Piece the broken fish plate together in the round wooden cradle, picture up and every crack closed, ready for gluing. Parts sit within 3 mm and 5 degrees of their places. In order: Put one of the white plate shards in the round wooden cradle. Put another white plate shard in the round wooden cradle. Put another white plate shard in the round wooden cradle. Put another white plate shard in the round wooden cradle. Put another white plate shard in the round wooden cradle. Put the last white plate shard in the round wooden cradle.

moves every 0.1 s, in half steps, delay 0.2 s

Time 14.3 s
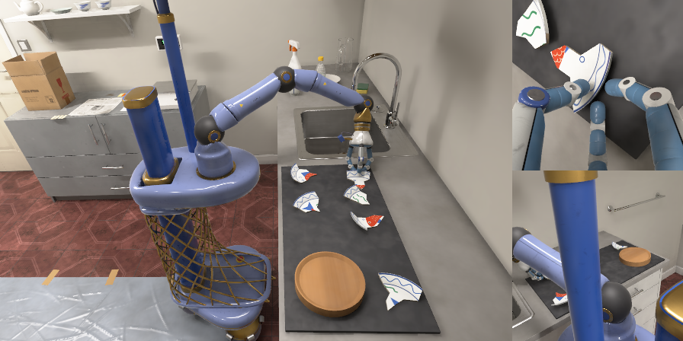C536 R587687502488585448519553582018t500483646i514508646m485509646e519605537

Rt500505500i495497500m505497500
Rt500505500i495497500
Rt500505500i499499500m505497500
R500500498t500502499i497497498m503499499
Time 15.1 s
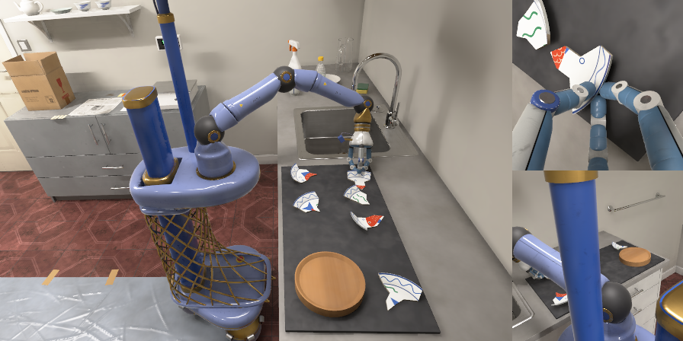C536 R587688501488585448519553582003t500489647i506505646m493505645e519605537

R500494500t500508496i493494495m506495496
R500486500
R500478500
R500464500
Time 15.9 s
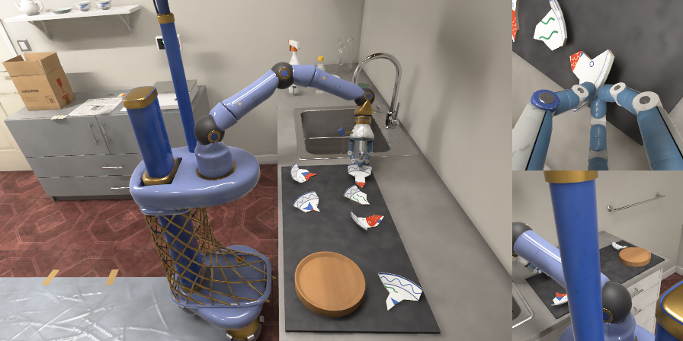C536 R587677501489585448519553582002t500489647i506505645m493505645e517600536

R500468498e496494502
R500484500
hold
hold
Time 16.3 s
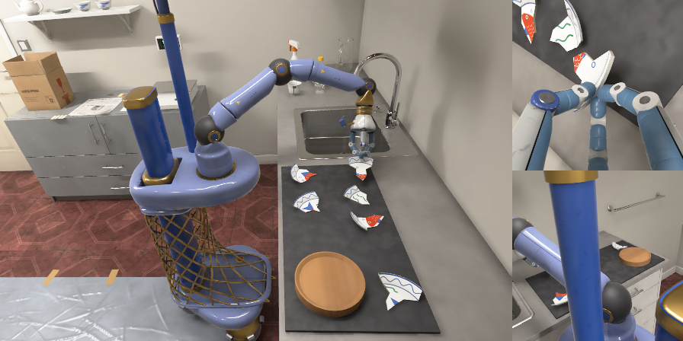C536 R587670501489585448519553583002t500489647i506505645m493505645e516598536

hold
B500499500
B500493500
B500484500
B500476500
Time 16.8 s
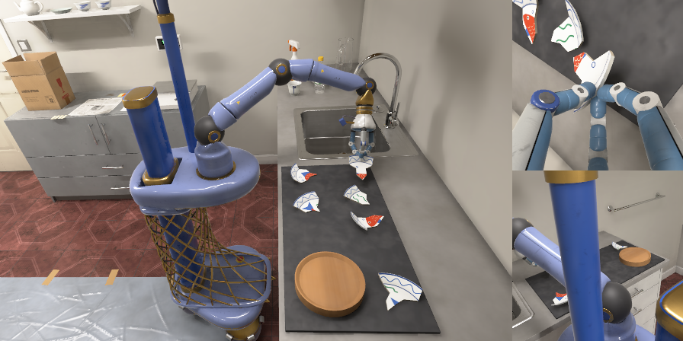C536 R587670501489584448519554582002t500489647i506505645m493505645e516598535

B500468500
B500461500
B500455500
B500450499
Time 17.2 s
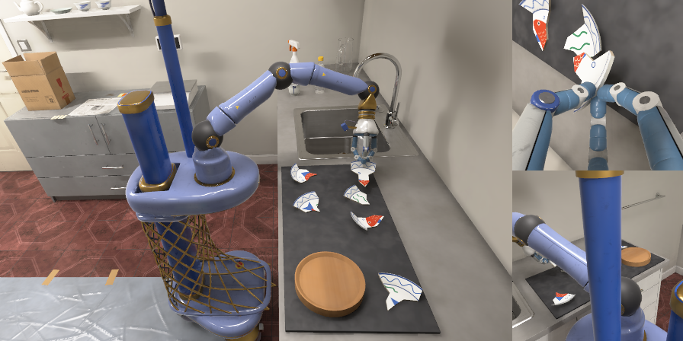C536 R586670484489585448519553582002t500489647i506505645m493505645e515598522

B500445499
B501441500
Ri494495497 B501439500
B500438500
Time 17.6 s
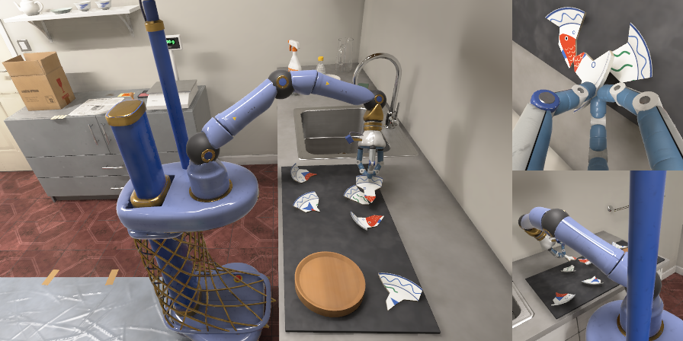C536 R585670460489585448519553582002t500489647i506505645m493505645e514598498

B500438500
B500439500
B500441499
B500445499
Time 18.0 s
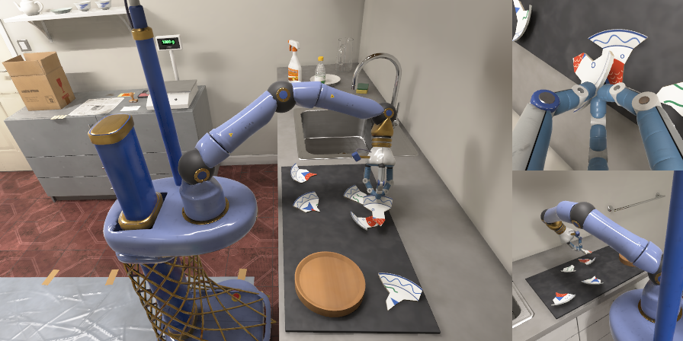C536 R584670436489585448519553582002t500489647i506505645m493505645e513598471

B500450500
B500456500
B500462500
B500469500
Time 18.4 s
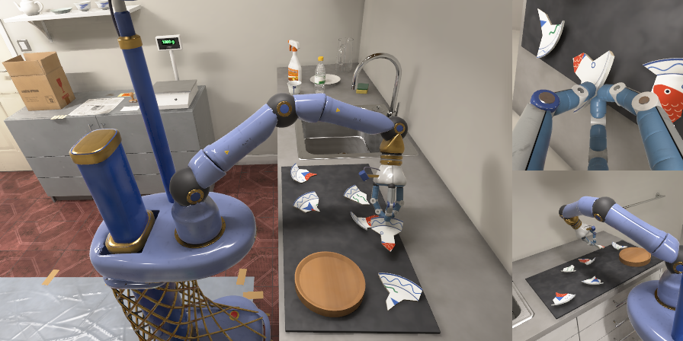C536 R583670413488585448519553582002t500489647i506505645m493505645e512598449

B500477500
B500485500
hold
hold
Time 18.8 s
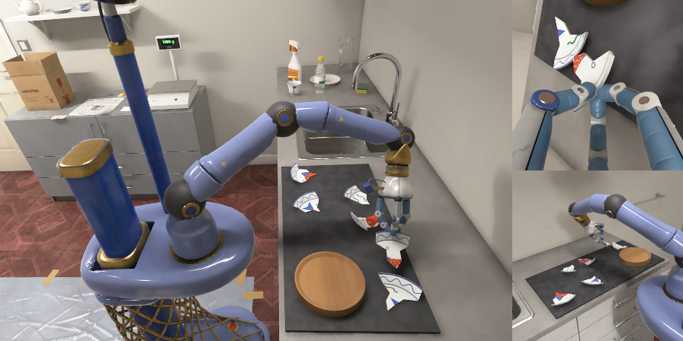C536 R583670402488585448519553582002t500489647i506505645m493505645e511598438

hold
hold
hold
hold
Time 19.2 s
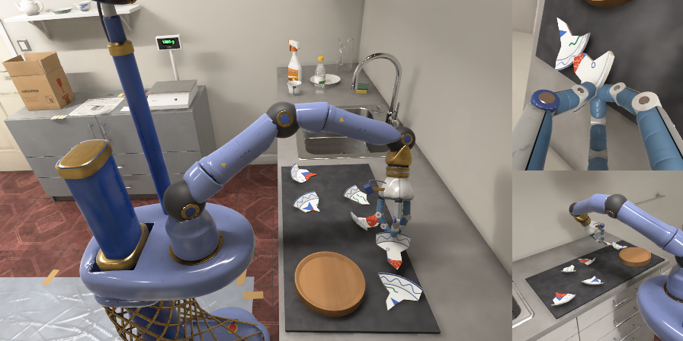C536 R583670403488585448519553582002t500489647i506505645m493505645e511598438

R493500491500508500500
R481500479500518500500
R467500464500534502500
R450498448498552504500
